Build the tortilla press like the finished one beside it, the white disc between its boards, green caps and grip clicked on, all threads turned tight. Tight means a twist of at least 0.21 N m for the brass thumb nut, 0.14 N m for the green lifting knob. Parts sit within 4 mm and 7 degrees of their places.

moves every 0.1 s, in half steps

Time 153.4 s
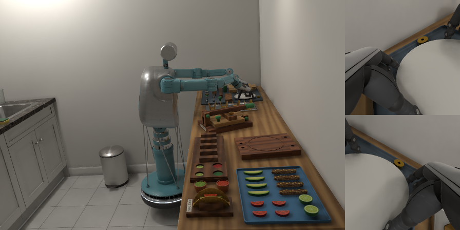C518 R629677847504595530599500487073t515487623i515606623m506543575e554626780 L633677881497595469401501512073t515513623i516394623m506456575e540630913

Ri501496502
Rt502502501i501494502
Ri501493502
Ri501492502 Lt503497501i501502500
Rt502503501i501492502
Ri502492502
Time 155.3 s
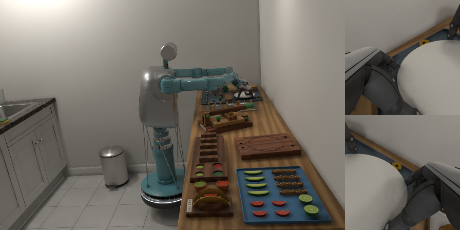C518 R629673846504595530599500487070t515486622i515599625m506543575e555623779 L634673881498595469401501513070t515513622i515399625m506456575e540628914

R497416505 L499418493t504495501
R498408507t503510503 L500408494
R500406506 L500404494i502511502
R498406507 L499404493
R497414505t503510503 L499414493
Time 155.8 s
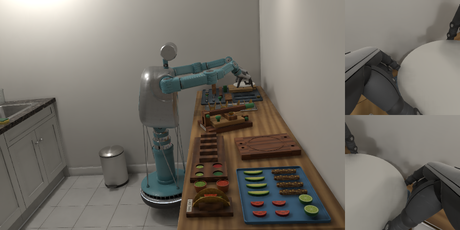C518 R630650846504595530599500487070t515487623i516600625m506543575e555611780 L634650881498595469401502512069t515512622i515400625m506456575e541617914

R497432505 L499432493
R498454504 L501454492
R498478507 L501478492t504496500
Rt503510503 L499492493
R498498507
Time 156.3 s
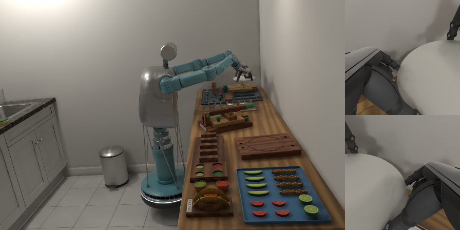C518 R629640846504595530599500487070t515487623i515600625m506543575e554606781 L634640881498595469401502512070t516513622i515400625m506456575e542612911

Rt504511503
hold
B500499500
B500497500
Lt503495501 B499496499
Rt504511503 B499495499
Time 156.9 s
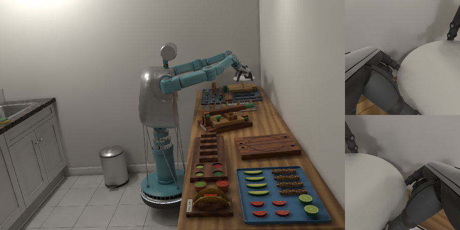C518 R629640845503595530599501487069t515487623i516600625m506543575e554606780 L634640880498595469401502512070t516513622i515400625m506456575e542612910

B499493499
B499492499
Li502510503 B499491499
B499491498
B499490498
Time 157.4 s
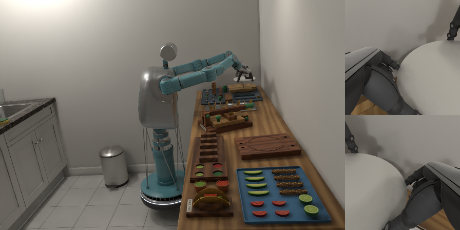C518 R629640840504595530599500486069t515487623i515600625m506543575e553606775 L634640875498595469401502513070t515512622i515399625m506456575e542612905

Rt504512503 B500490498
Lt504496501i502511502 B500490499
B499491499
Rt503511502 Li502510502 B499492499
Rt503510502 B499492499
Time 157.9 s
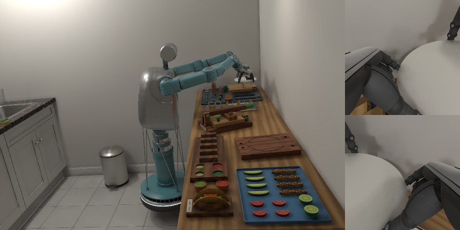C518 R629640833504595530599501486069t515488623i515600625m506543575e553606770 L634640869498595469401502513070t515512622i515399625m506456575e542612900

Rt503509502 Li502510502 B499493499
Rt503508502 Li502511502 B499495499
Rt503506501 B500496499
Rt503505501
B500499500
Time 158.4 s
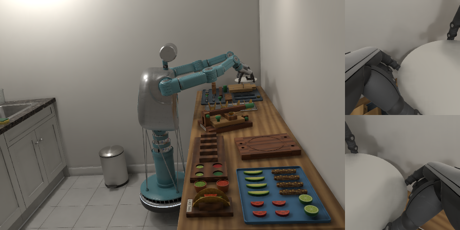C518 R629640830504595530599500486068t515488623i515600625m506543575e553606766 L634640865497595469401502513070t516512622i515400625m506456575e543612897

Rt504504500 B499496499
B499491498
B499484497
Rt504504501i501490502 B498478497
B497472496
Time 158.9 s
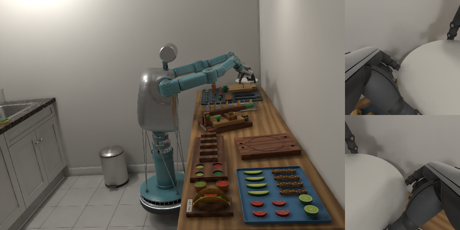C518 R630640822504595530599500485069t515488622i515600625m506543575e552606759 L634640858497595469401501514069t516512622i515400625m506456575e543612889

L498498491500502500500 B496466495
Rt504505501 L499498490 B496460494
B496456493
B495451492
Ri502490502 B494447491
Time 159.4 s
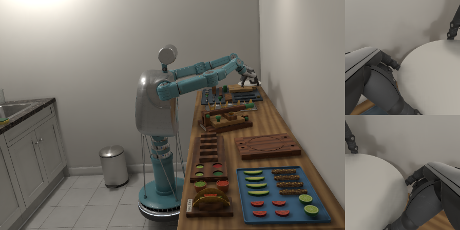C518 R629640795505595530598500483069t515488622i515600625m506543575e550606734 L635640830496595469401501517069t516512622i515400625m506456575e544612864

B494443491
B494439490
B493436490
B493434489
B493432489
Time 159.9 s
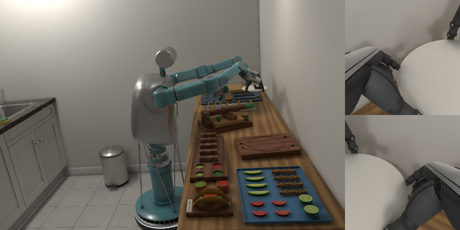C518 R626640753506595529598500479069t515488622i515600625m506543575e545606695 L633640788495595470402501521069t516512622i515400625m506456575e544612825

B493431489
B492430489
B492429488
B492429488
B493430489
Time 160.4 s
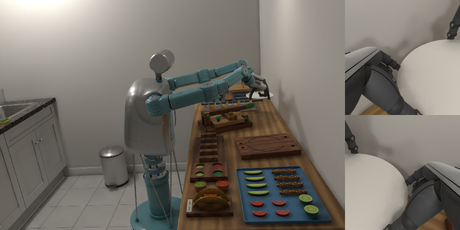C518 R621640706508595529597500474069t515488622i515600625m506543575e538606652 L630640740493595470403501525069t516512622i515400625m506456575e543612782

B493431489
Ri503490502 B493433489
B493436490
B494439491
B494442491
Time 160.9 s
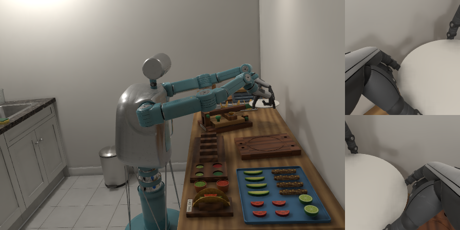C518 R615640662509595529596500470069t515488622i516600625m506543575e529606612 L625640696492595470404501529069t516512622i515400625m506456575e540612741

B494445491
B495450492
Ri501490502 B495455493
Rt503505501 B496460493
B497465494
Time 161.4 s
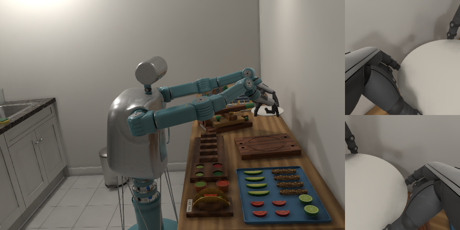C518 R609640630510595529595500467069t515488622i516600625m506543575e522606582 L621640664491595471405501532069t516512622i515400625m506456575e536612711

B497470495
B497476496
B498482497
B499488498
Rt504504500
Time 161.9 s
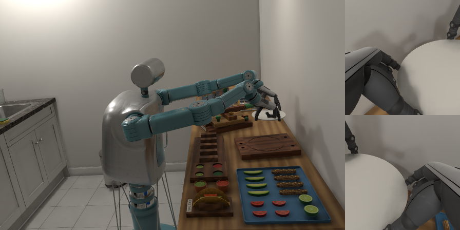C518 R606640615510595529594500466069t515488622i516600625m506543575e518606569 L618640649491595471406501533069t516512622i515400625m506456575e535612698

hold
Rt504504501
Rt504504501
hold
hold
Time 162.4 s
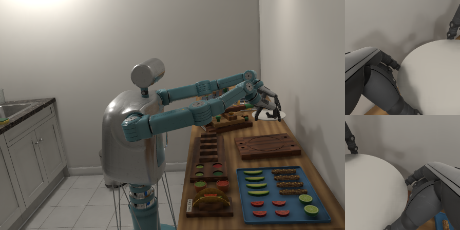C518 R606640616510595528594500466069t516487621i516600625m506543575e518606569 L618640649491595471406501533069t516512622i515400625m506456575e535612698

hold
hold
R488498486502498499500 L485498473
R476500463502496499500 L469500453500498500500
R465510445501494502500 L458508433500496500500
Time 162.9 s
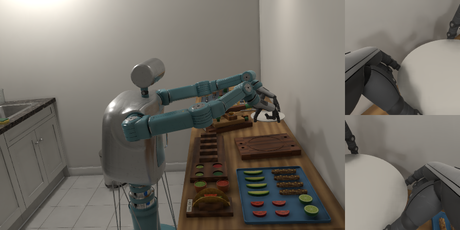C518 R603640610510595529595500468069t516487622i515600625m506543575e518606561 L614640644491595471405501532069t516512622i515400625m506456575e535613700

R463522442501494502500 L455520430498496501500
R473542460 L465540448497498500500
R486558481 L478558469
R493564495 L488566484498500501500
R496564501500498500500 L494564487
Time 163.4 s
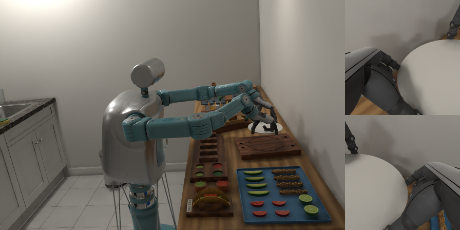C518 R598653602509595529595500470069t515487622i515600625m506543575e515613546 L608653636492595470404501530069t516512622i515400625m506456575e534620703

R496562498 L492562485e497526503
R497562500 L494562487
R497554503 L494554490
R497544503 L494546490
R498524504 L495524491
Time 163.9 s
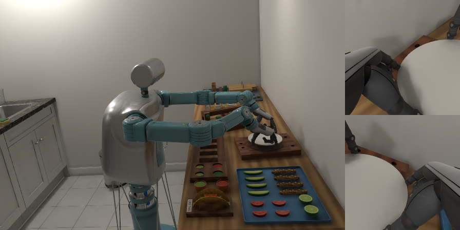C518 R597667600509595529595500470069t516487622i515600625m506543575e515620544 L608667634492595470404501530069t516512622i515400625m506456575e533627704

hold
R500500506 L498500491499500498500
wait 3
L498496494
hold
hold
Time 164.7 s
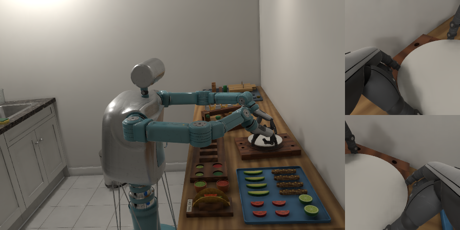C518 R597668600509595529595500470069t516487622i515600625m506543575e515621544 L608668634492595470404501529069t516512622i515400625m506456575e533628704

Ri502490502 Li503510503
hold
hold
Li502511502
hold
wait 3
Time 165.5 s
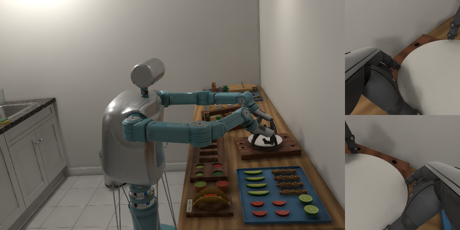C518 R597668600509595529595500470069t516487622i515600625m506543575e515621544 L608667634492595470404501529069t516512622i516400625m506456575e533628704

R503504513 L502504499
R507510520 L504512505
R507516520 L504516507i501510502
R505516517 L501516504
R502514511 L499514498
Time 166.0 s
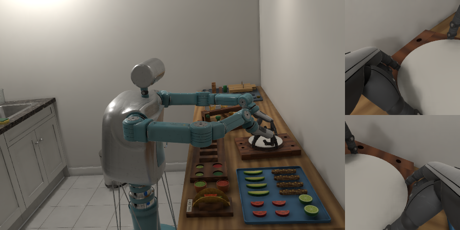C518 R599671603509595529595500470069t516487622i515599625m506543575e516622547 L609671637492595470404501529069t516512622i515400625m506456575e533629704

R501512507 L499510496
L499506493
hold
R501506507501498502500i502490502
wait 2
R498506504 L499504496
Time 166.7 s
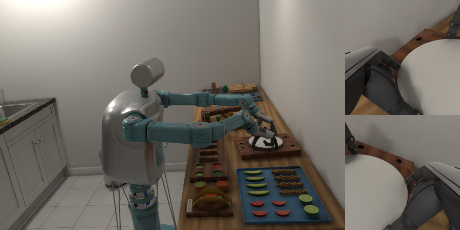C518 R599672603510595529596499470069t516487622i516600625m506543575e516623547 L609672637493595470404502529069t516512622i515400625m506456575e533630704

R497506500 L500504500
R499504498 L501502502
R497504497 L501502502
R497502497 L503500503i501510502
R497502497i500491502
